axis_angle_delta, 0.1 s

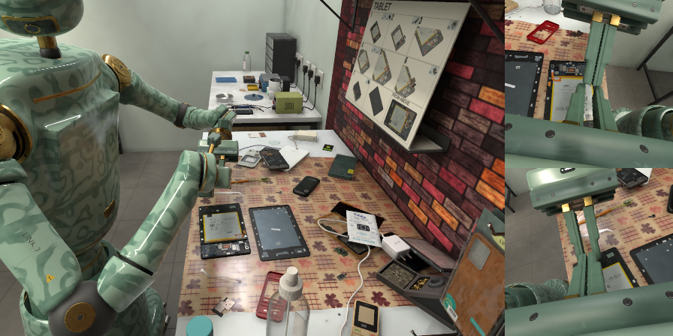R 435 30 130, 0 80 -60, 100 0 0, 1. L 435 53 117, 1 -85 -53, -100 0 -1, 12. Base. Camera 567 -655 553, -4 87 -48, 100 5 1

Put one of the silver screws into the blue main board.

right position: -0.1 0.1 -0.1; rotation: 0.10 0.63 0.77 0.1; gripper: 0.5
left position: 0.0 -0.4 0.1; rotation: -0.98 -0.21 -0.05 0.2
base: 0.0 0.0 0.0
